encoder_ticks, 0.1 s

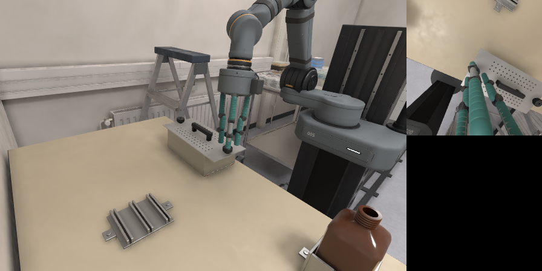R joints 83 -80 17 110 -4 53 -93, 444 -135 115, 14 12 -98, 93 -36 9, 39. Torso joints 655. Base. Camera 876 233 409, -60 -66 -45, -76 64 7
2994,1133,2240,3299,2005,2656,990,39,655,0,0,2048

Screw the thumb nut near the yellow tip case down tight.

2937,1155,2256,3268,1912,2723,785,39,655,0,0,2048
